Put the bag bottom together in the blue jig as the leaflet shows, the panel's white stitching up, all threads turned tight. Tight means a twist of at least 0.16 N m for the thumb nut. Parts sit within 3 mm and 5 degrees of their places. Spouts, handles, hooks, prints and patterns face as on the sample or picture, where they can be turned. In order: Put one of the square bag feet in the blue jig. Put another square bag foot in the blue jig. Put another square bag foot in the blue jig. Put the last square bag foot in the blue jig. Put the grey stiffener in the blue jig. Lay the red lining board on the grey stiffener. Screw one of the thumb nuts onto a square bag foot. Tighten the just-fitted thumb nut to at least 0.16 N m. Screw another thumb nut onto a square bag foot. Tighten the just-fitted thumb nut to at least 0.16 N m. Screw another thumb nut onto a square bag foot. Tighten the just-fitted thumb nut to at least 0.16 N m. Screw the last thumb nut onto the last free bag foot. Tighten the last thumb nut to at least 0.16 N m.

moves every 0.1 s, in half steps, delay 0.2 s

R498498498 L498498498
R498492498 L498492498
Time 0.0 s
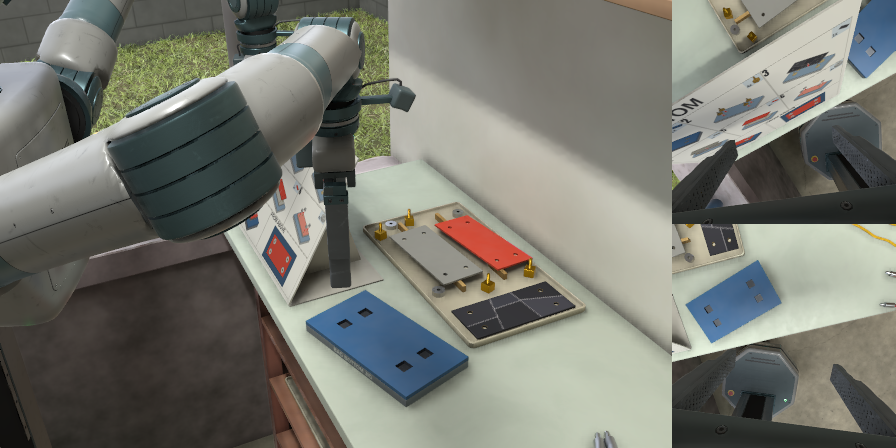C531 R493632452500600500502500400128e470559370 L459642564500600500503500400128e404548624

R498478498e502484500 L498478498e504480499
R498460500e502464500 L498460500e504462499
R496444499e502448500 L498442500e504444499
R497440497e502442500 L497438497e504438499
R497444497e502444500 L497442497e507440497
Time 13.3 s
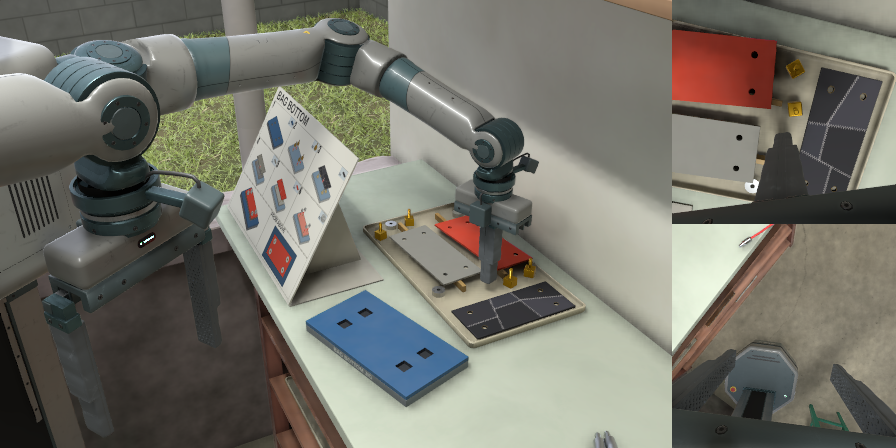C531 R452620380500600500444500417128e385546327 L557698530500600500570500428000e492603578

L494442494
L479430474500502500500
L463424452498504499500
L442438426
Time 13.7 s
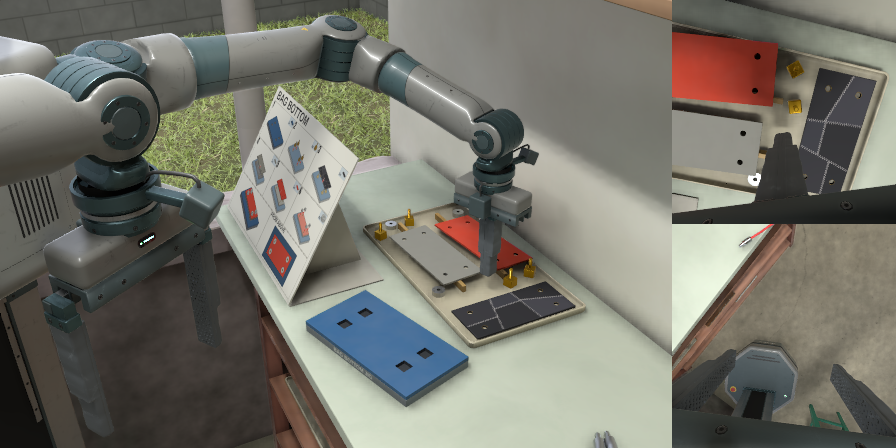C531 R452620380500600500444500417128e385546327 L557693530500600500570500428000e491602579

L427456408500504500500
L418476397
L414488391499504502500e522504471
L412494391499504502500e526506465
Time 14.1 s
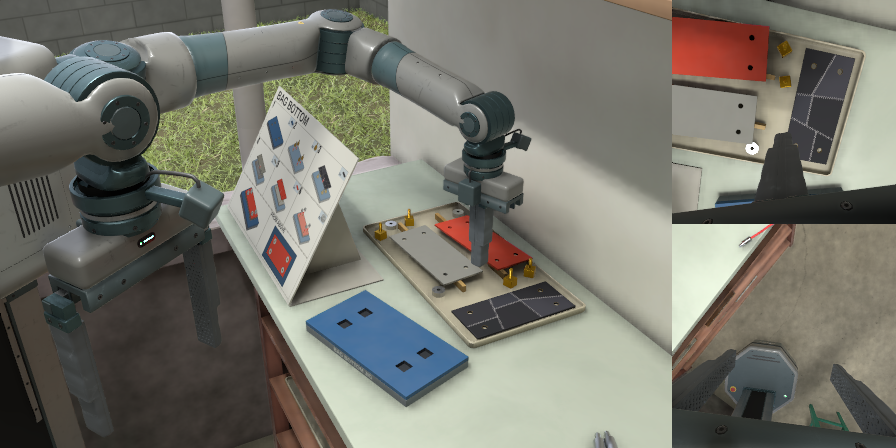C531 R452620380500600500444500417128e385546327 L550683520501600500568499427000e490600580

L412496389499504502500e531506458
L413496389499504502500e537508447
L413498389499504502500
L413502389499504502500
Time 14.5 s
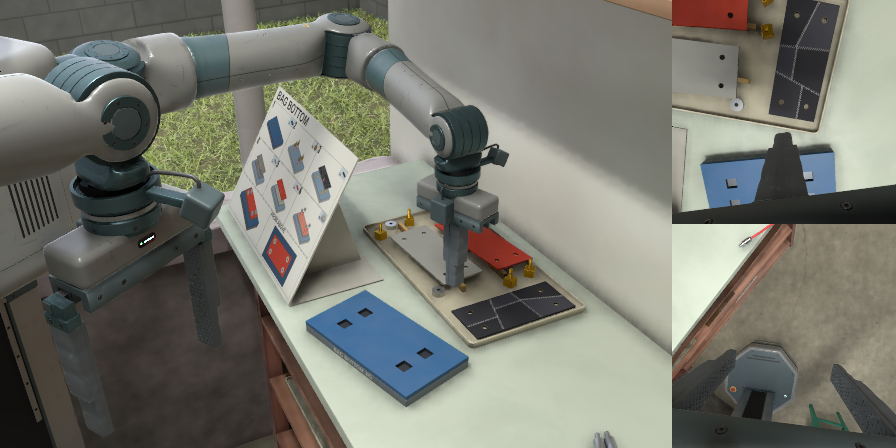C531 R452620380500600500444500417128e385546327 L537682503501600500567500426000e494600576

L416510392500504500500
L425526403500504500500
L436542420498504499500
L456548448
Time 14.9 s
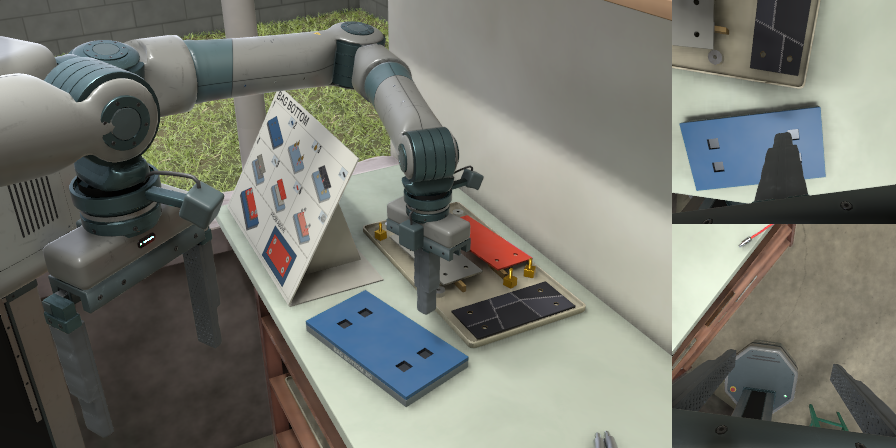C531 R452620380500600500444500417128e386546327 L523682486500600500565500424000e500603566

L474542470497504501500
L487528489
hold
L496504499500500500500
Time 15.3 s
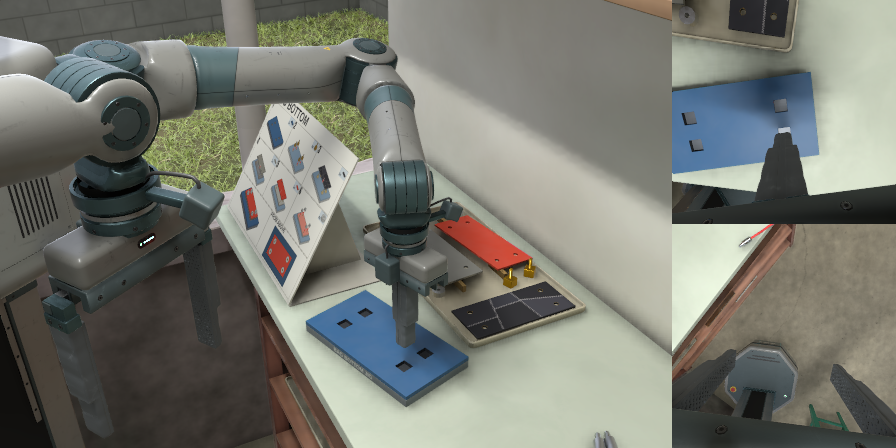C531 R452620380500600500444500417128e386546327 L515689475500600500564500423000e503608559

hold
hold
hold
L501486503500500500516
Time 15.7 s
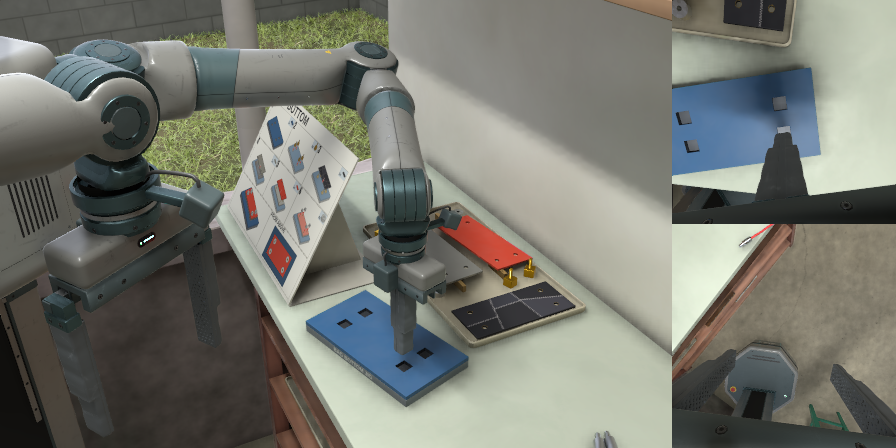C531 R452620380500600500444500417128e386546327 L515691475500600499563500423000e504609558

L508474509
L527462532
L549462556
L570470580e476470553
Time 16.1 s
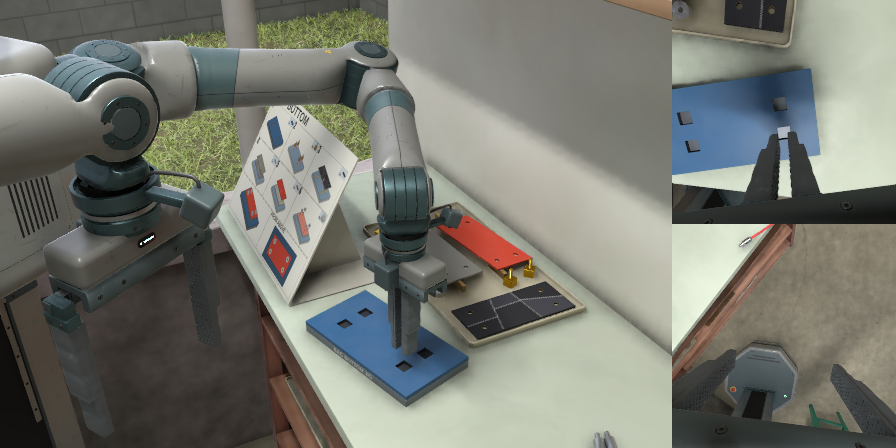C531 R452620380500600500444500417128e386546327 L515690475500600500563500423016e503608558

L586480598
L592490604501498498500
L595494607
L595496607
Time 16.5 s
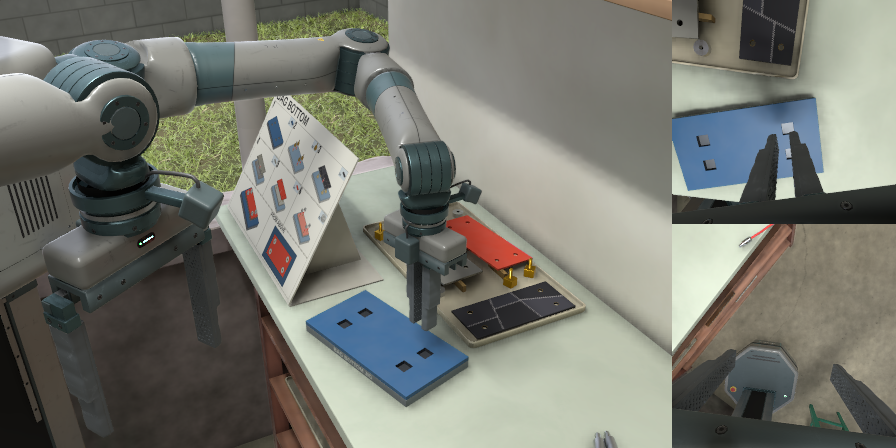C531 R452620380500600500444500417128e386546327 L525685486499600499563500423016e500604566

L597496608
L596498610
L597498608
L596498610e496496507
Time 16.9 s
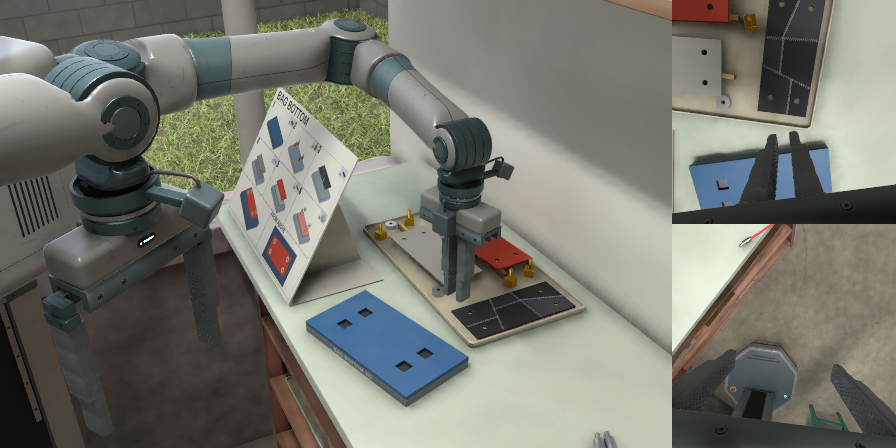C531 R452620380500600500444500417128e385546327 L541685503500600499564500423016e495602574

L595502607e503496497
L589510601
L578522589
L556530565503498499500
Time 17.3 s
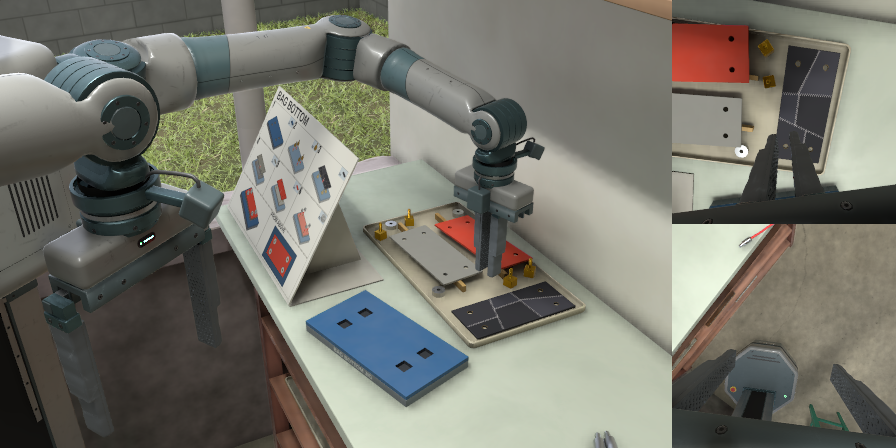C531 R452620380500600500444500417128e385546327 L556685520500600499564500423016e494601576

L535532539
L515522518
hold
L497502501501500498500
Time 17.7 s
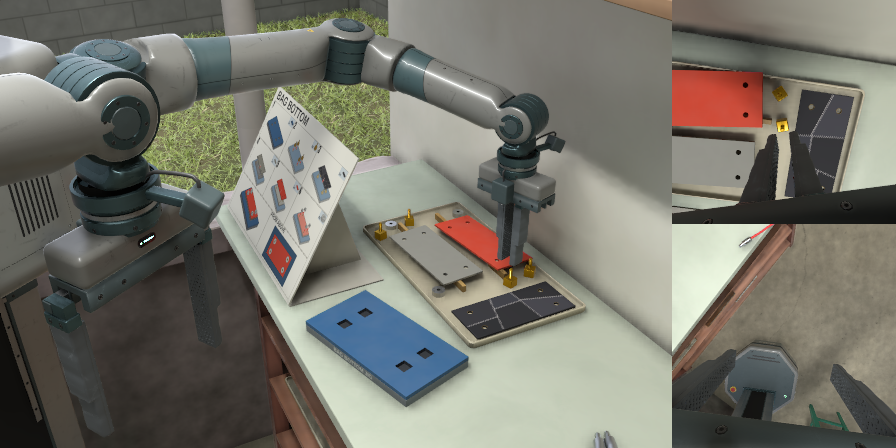C531 R452620380500600500444500417128e385546326 L567689532499600500564500424016e495602574

hold
hold
hold
L498504499
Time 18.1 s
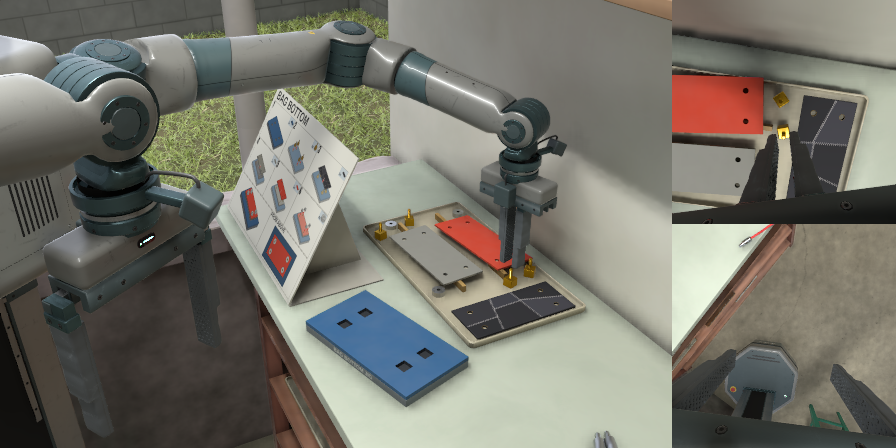C531 R452620380500600500444500417128e385546326 L568691533500600500565500424016e495603573

L498512499
L498522499
L496528499
L498528499
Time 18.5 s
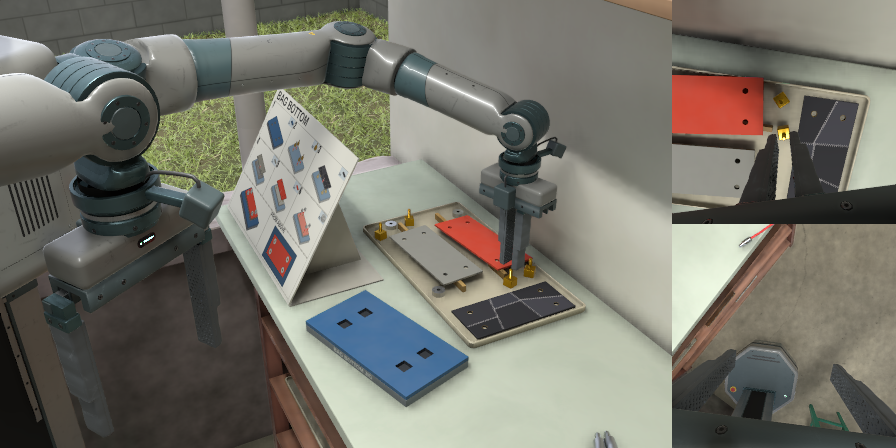C531 R452620380500600500444500417128e385546327 L568693533500600500565500424016e495603573

L496524499
hold
L496506499
L498500499
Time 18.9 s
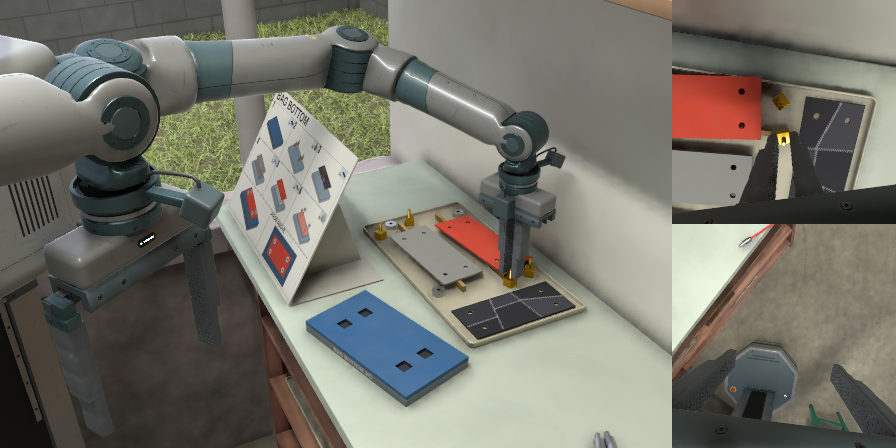C531 R452620380500600500444500417128e385546327 L568697533500600500565500424016e496605572

hold
hold
L498496499500502500484
hold
hold
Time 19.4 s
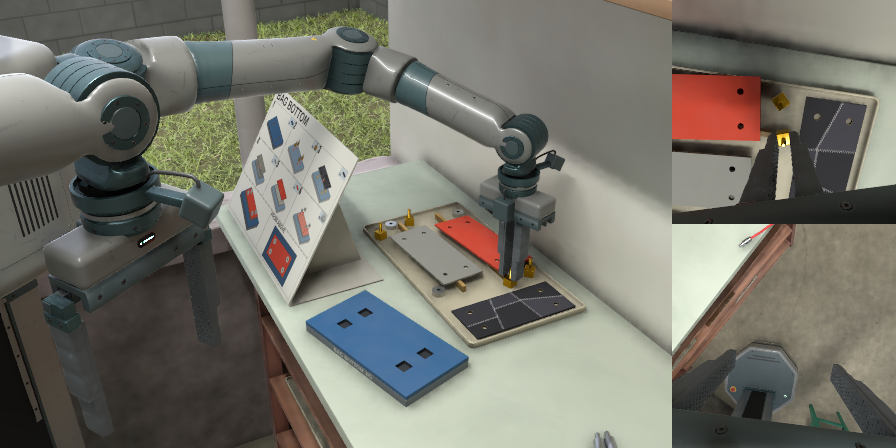C531 R452620380500600500444500417128e385546327 L568698533500600500565500424016e496606572

hold
L497494501
L497484501
L496470501
L495450496
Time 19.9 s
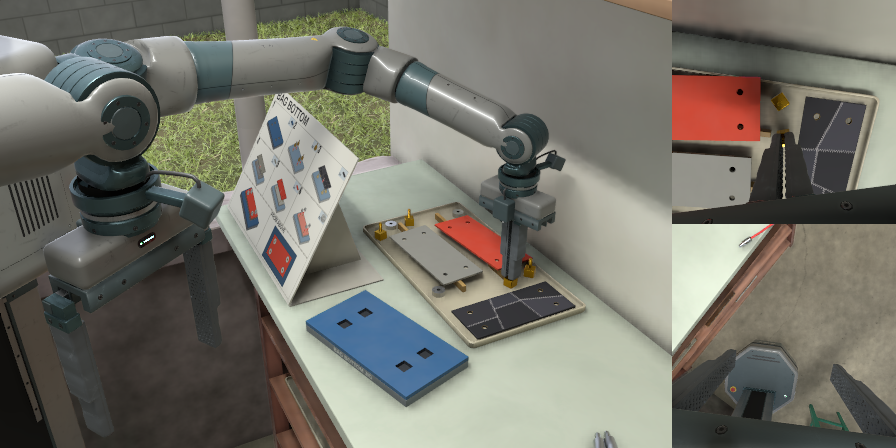C531 R452620380500600500444500417128e385546327 L568698533500600500564500423004e496606572

L489434490
L468424468
L445424444
L421442419e494478513
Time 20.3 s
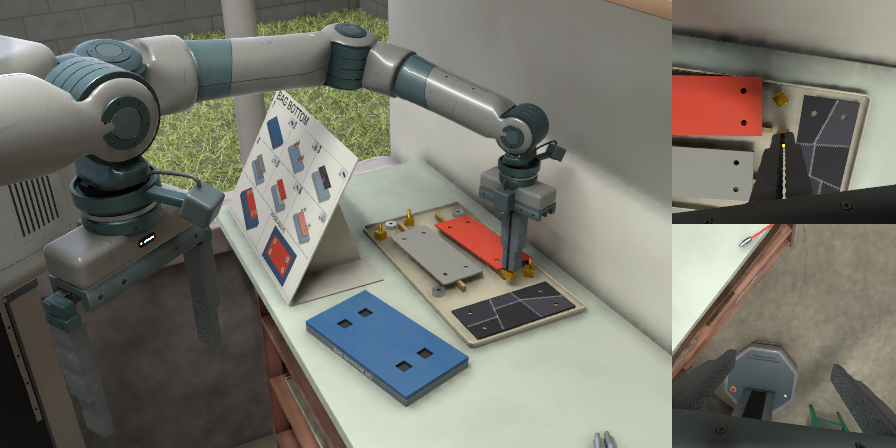C531 R452620380500600500444500417128e385546327 L568692533500600500564500423004e495604574

L406462402e499486504
L399482393e503490497
L395492390e508498490
L394496389
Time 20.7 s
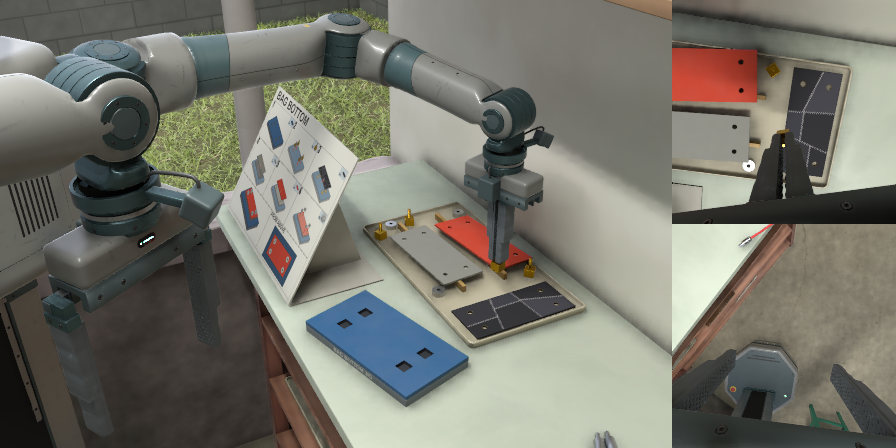C531 R452620380500600500444500417128e385546327 L558683522501600500564500423004e494600577

L394498389497502501500
L392498388
L394498389
L394500389
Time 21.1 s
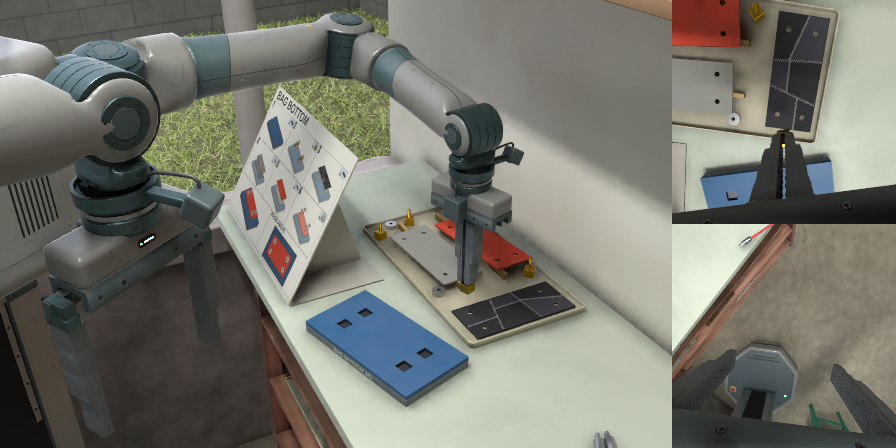C531 R452620380500600500444500417128e385546327 L542682505501600500564500423004e495600575

L397506390
L404524401
L417540414e532526435
L442548441e523524449
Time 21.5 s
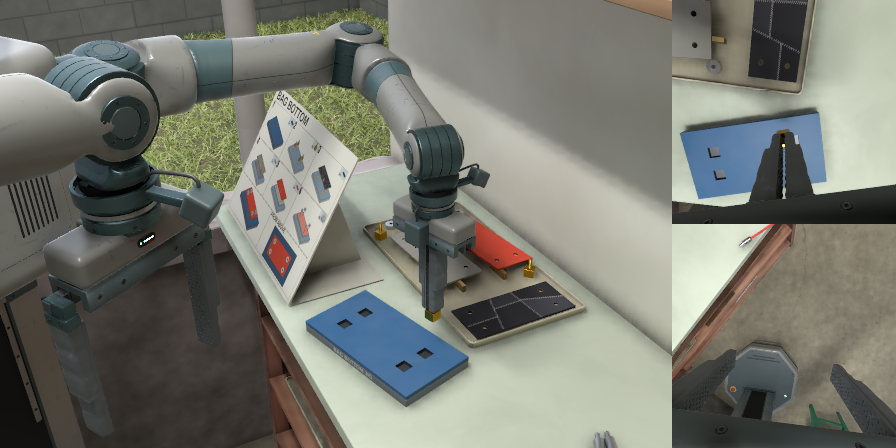C531 R452620380500600500444500417128e385546327 L526682487501600500563499423004e499603567

L465546465e514522465
L485530487500502500500
hold
hold
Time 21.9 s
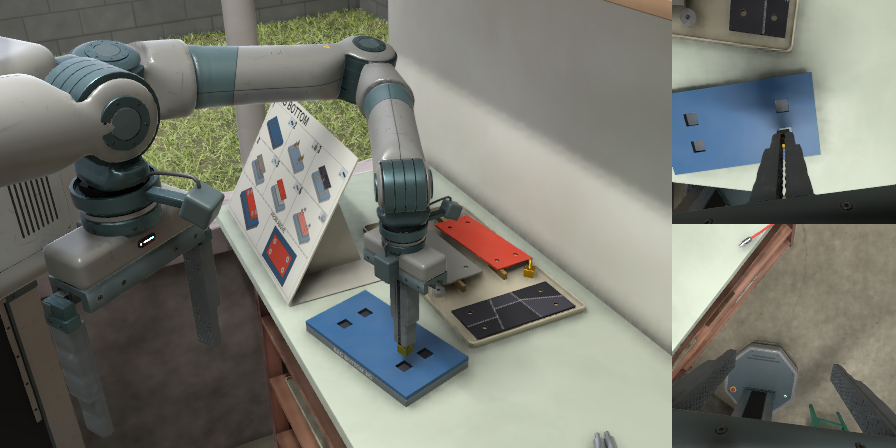C531 R452620380500600500444500417128e386546327 L515689476500600500563500423004e503607559

hold
L498498499
hold
L498500499
L499504496500502500500
L499510496
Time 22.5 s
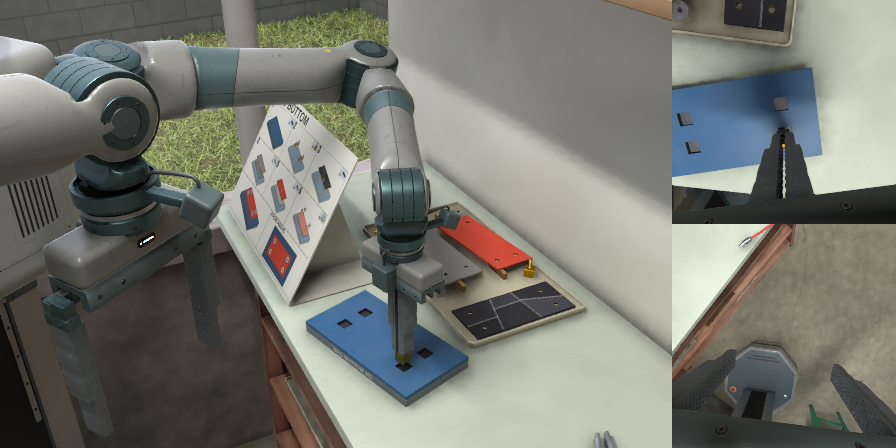C531 R452620380500600500444500417128e386546327 L515691475500600500563500422004e504608558

L499514496
L499516497
L496516499
L496512499
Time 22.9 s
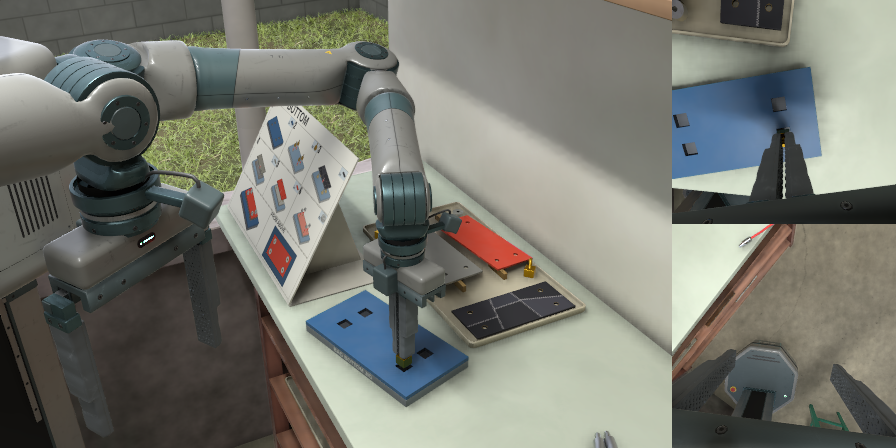C531 R452620380500600500444500417128e386546327 L515693475500600500562500422004e504609557

hold
hold
L498498499
hold
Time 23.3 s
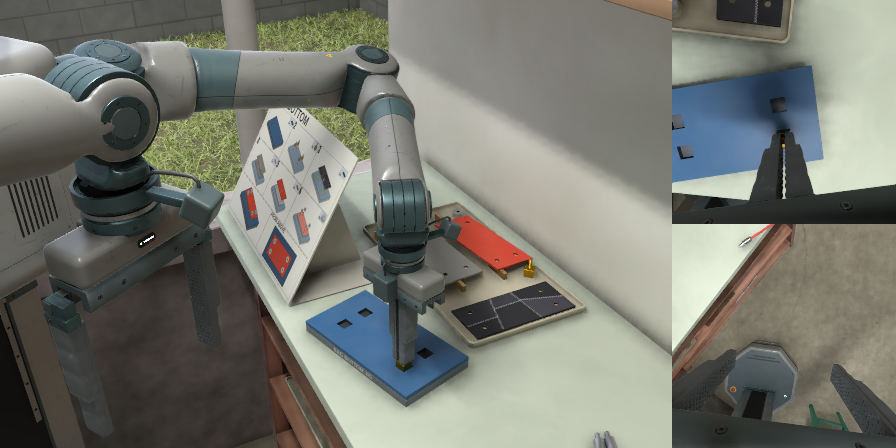C531 R452620380500600500444500417128e386546327 L515695475500600500562500421004e504610557

hold
L498498499500500500512
hold
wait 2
L498492499
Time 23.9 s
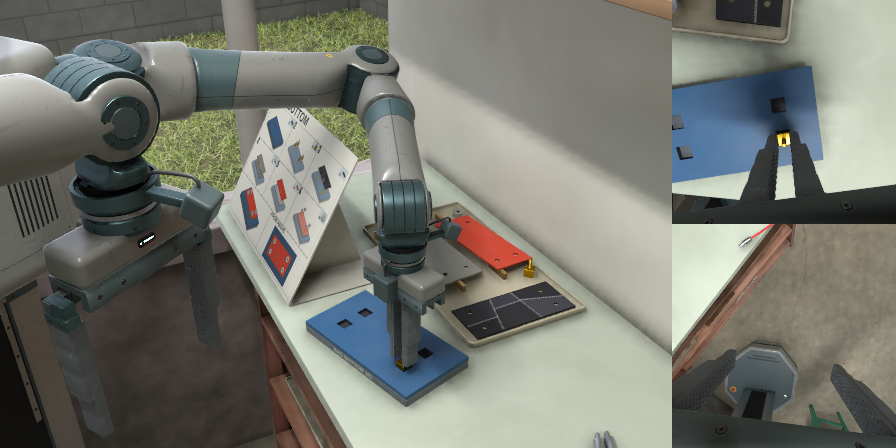C531 R452620380500600500444500417128e386546327 L515696475500600500562500421016e504610557

L498480499
L501464503500502500500
L506450508500504500500
L522448528500508500500
L546454553500510500500
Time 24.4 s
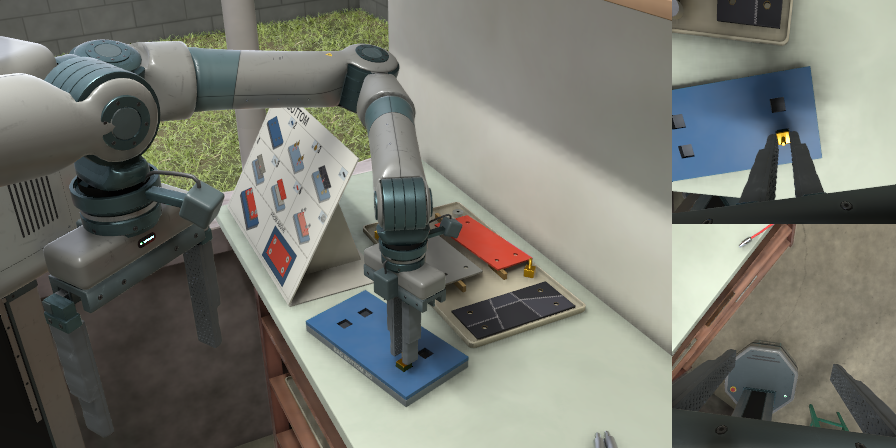C531 R452620380500600500444500417128e386546327 L515693475500600500562500421016e504609557

L571466578500512500500
L587480594500512500500
L595490601502512501500e476476547
L596496604503512499500
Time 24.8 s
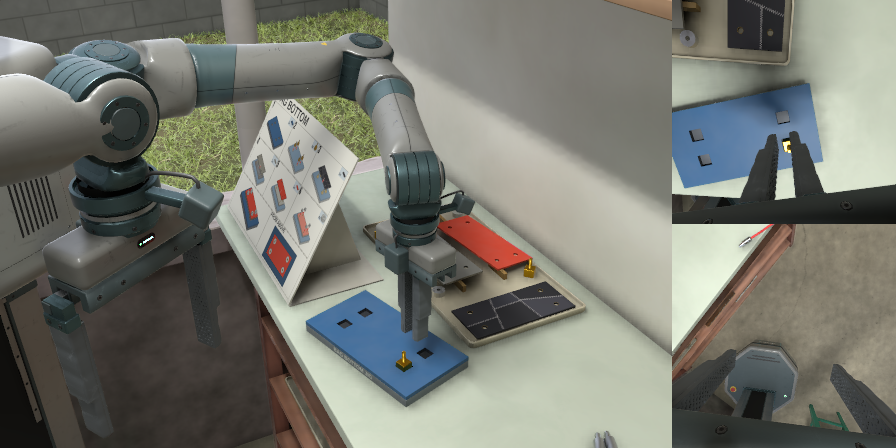C531 R452620380500600500444500417128e386546327 L521686481500600499558500418016e502605563

L596496604501512498500
L598496604501512498500
L598496606501512498500
L598498606501512498500
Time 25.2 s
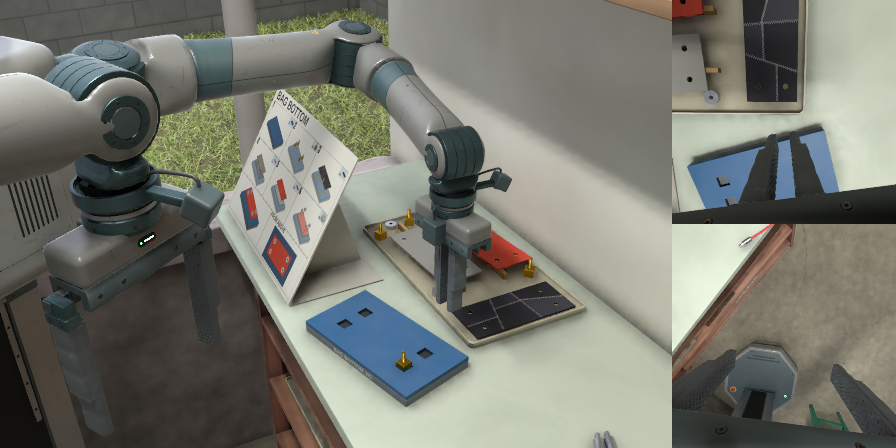C531 R452620380500600500444500417128e385546327 L537685497499600500552500415016e497602571

L598498604501512498500
L596498604501512498500
L598498604501512498500
L596498604501512498500e513502481
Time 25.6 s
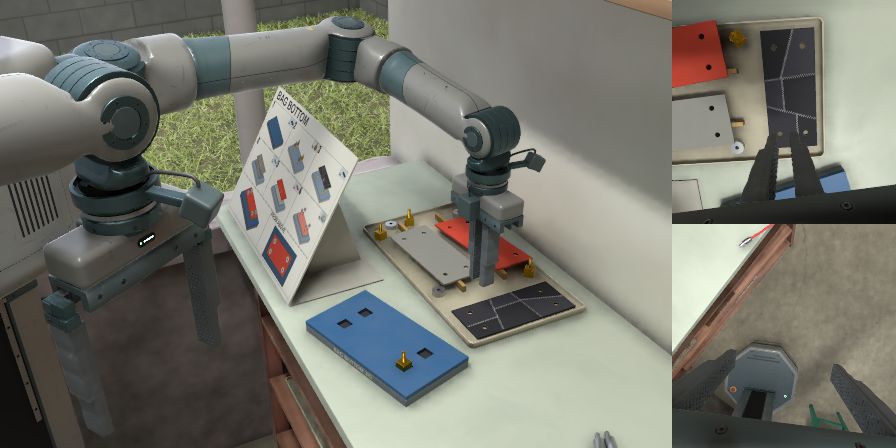C531 R452620380500600500444500417128e385546327 L552685514499600500546500411016e495601574

L593506600501512498500e518504472
L585516593501512498500
L568526573501512498500
L545532549503510499500
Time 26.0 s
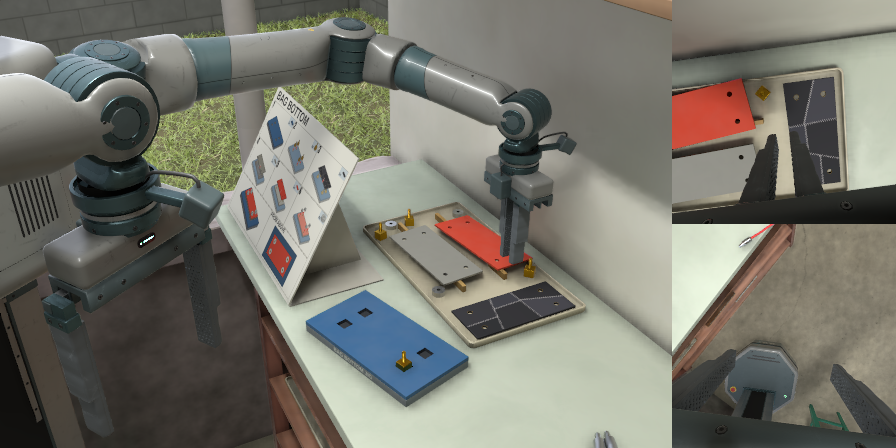C531 R452620380500600500444500417128e385546327 L568686530499600499540500409016e496602573

L523528527503508499500
hold
hold
L498500499
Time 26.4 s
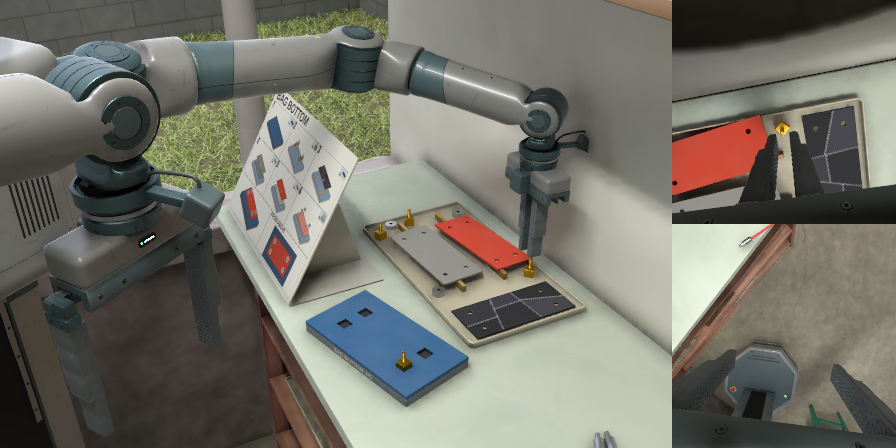C531 R452620380500600500444500417128e385546327 L577691540499600499535500406016e499604568

L498498499501500498500
hold
L498498499
L499504497
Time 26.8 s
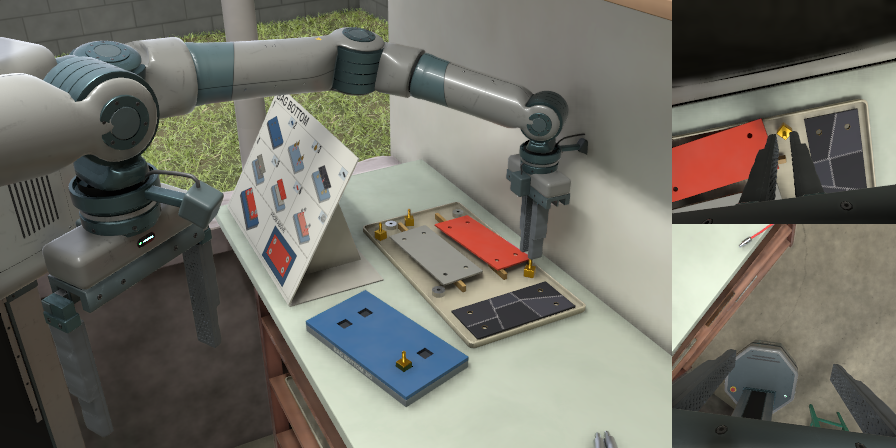C531 R452620380500600500444500417128e385546327 L578692541500600500534500406016e499605567

L499512497501500498500
L499522497
L499530497
L498530499
L498526499
